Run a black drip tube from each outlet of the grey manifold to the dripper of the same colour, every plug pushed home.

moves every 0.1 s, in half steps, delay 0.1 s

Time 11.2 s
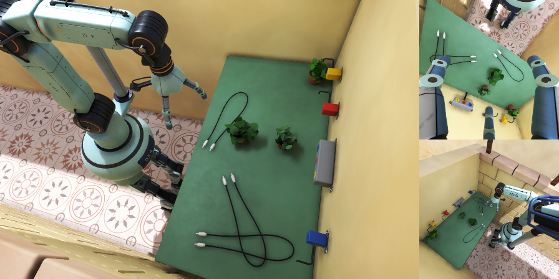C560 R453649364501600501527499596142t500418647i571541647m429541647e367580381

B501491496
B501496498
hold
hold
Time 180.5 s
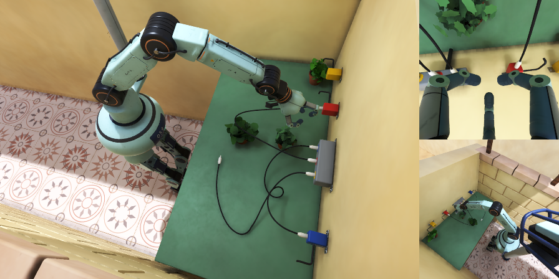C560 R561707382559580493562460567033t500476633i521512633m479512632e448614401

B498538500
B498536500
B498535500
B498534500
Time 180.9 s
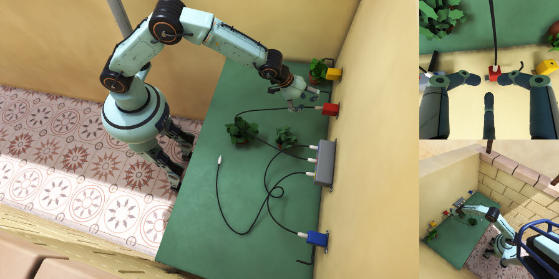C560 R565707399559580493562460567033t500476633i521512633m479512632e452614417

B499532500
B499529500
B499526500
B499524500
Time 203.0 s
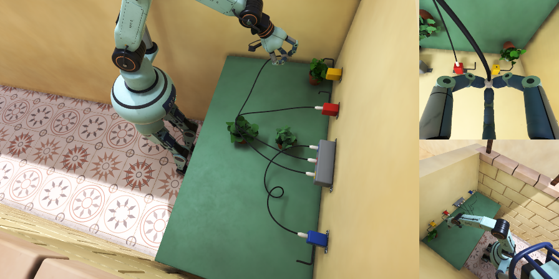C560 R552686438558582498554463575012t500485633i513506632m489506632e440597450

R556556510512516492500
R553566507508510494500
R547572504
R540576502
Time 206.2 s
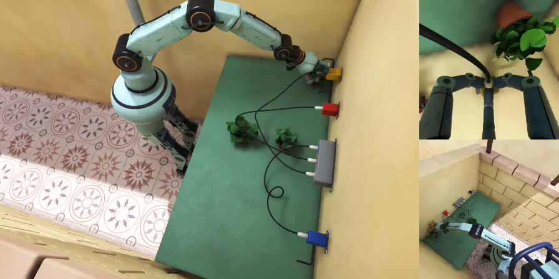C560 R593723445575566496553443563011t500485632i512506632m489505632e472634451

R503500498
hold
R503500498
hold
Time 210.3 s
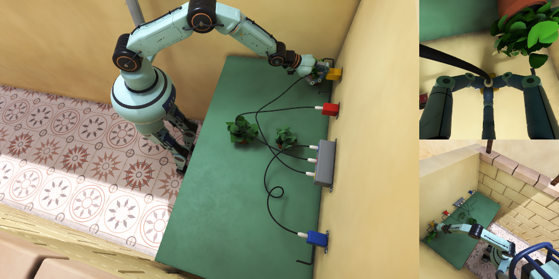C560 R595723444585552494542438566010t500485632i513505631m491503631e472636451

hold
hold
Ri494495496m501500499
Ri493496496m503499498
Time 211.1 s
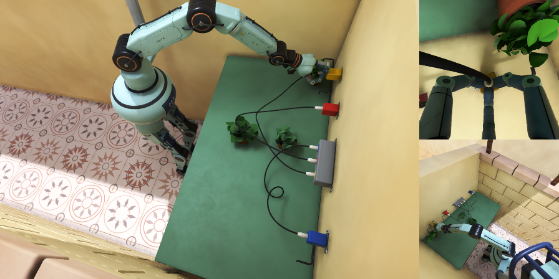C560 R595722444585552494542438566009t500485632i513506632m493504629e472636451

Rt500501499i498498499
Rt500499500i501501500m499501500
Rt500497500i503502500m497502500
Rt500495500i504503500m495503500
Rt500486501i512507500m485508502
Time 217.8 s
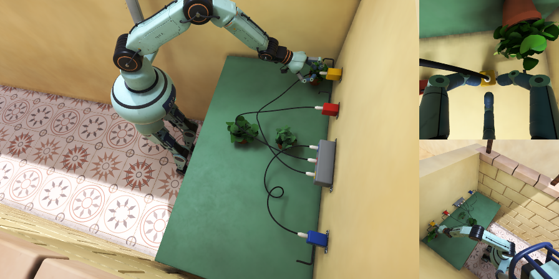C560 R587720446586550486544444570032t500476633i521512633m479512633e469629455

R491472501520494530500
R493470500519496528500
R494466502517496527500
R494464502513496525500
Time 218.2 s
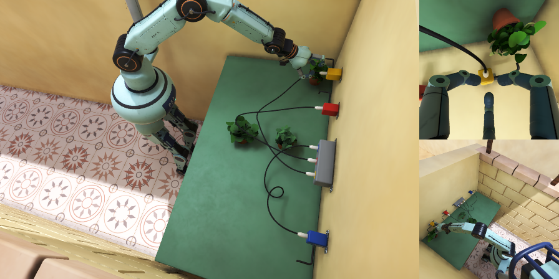C560 R585715447574567498553444564033t500476633i521512633m479512633e466624452

R493464500508498519500
R493468500505500514500
R497482502503500508500
hold
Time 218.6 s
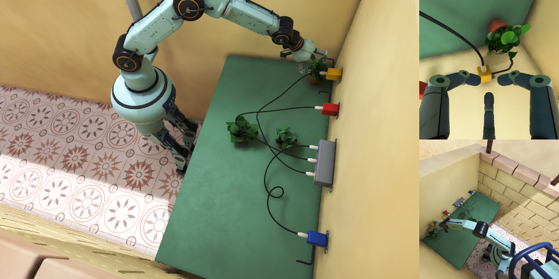C560 R583707447563578504560448561033t500476633i521512633m479512633e464621451

R500500500
hold
hold
hold
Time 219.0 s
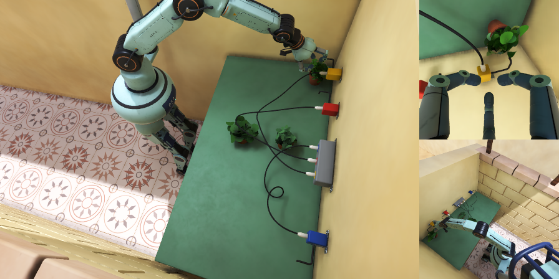C560 R583707447563578505560448561033t500476633i521512633m479512633e464621450

R485496506501500504500t500491501i510506504m490506504
R465490512502498506500t500488508i515508511m486509511
R444478517501498509500t500485511
R432470521501498509500t500490508m493504506
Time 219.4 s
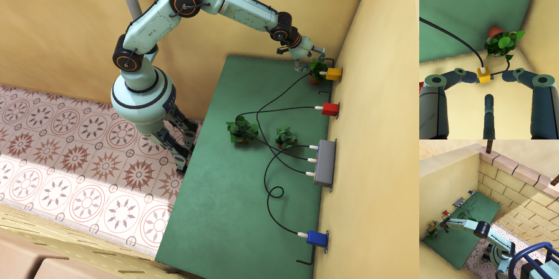C560 R578706449560580506561449561056t500466638i532518641m468519640e462618451

R425462522501496509500t500494504
R425458522501496509500t500496502
R427454521501496509500t500500499
R430454519501496509500
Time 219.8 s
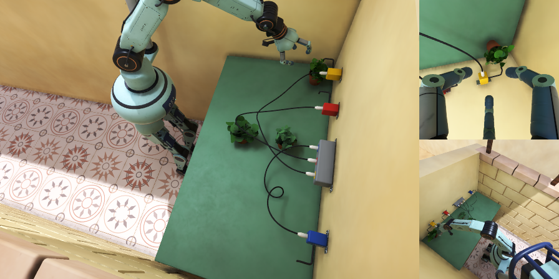C560 R562697454556583507563452562068t500457645i536520644m464521644e451606453

R439460518502496506500t500501499
R451466514
R464474511501498504500
R474480508501498504500
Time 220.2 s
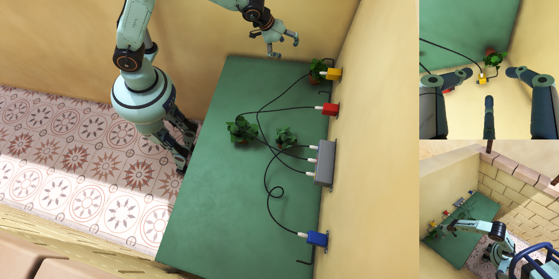C560 R549689458552585509563454563067t500459644i536520644m464521644e438595454

R486490505
hold
hold
R502500499
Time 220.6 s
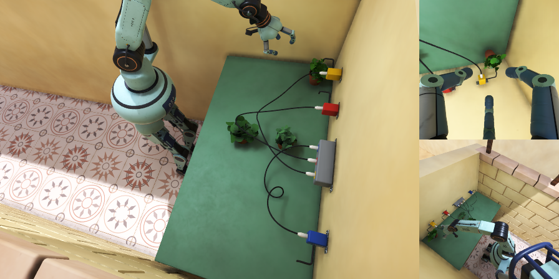C560 R547687458552585510563455563067t500459644i536520644m464521644e436594454

hold
hold
hold
hold
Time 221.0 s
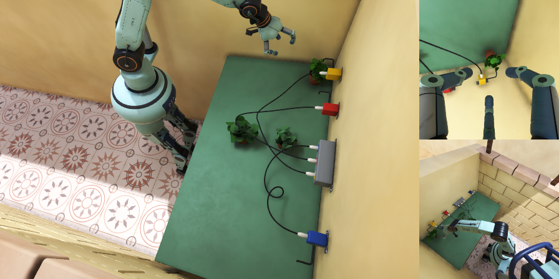C560 R547687458552585510563455563067t500459644i536520644m464521644e436594454

hold
hold
hold
hold
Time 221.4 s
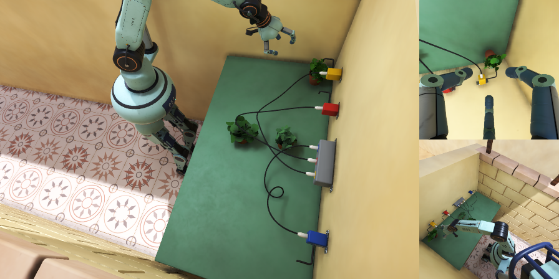C560 R547687458552585510563455563067t500459644i536520644m464521644e436594454

done
